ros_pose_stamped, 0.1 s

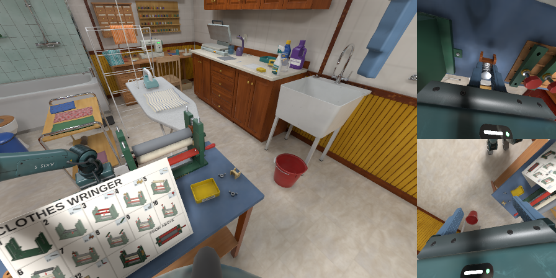R 325 -261 572, 0 0 -100, 0 100 0, 110. L 515 416 55, 11 9 -99, -53 85 2, 20. Base. Camera 116 -1 625, 79 -1 -62, -1 -100 0
right_pose: {position: {x: 0.3250, y: -0.2614, z: 0.5717}, orientation: {x: 0.001, y: 1.000, z: 0.000, w: 0.000}}
right_gripper: {position: 0.1100}
left_pose: {position: {x: 0.5148, y: 0.4164, z: 0.0553}, orientation: {x: -0.273, y: 0.959, z: 0.027, w: 0.063}}
left_gripper: {position: 0.0199}
base: {forward: 0.0000, left: 0.0000, turn_left: 0.000}

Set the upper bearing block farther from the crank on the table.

right_pose: {position: {x: 0.3248, y: -0.2614, z: 0.5717}, orientation: {x: 0.001, y: 1.000, z: 0.000, w: 0.000}}
left_pose: {position: {x: 0.5152, y: 0.4162, z: 0.0436}, orientation: {x: -0.273, y: 0.959, z: 0.027, w: 0.064}}
left_gripper: {position: 0.0135}
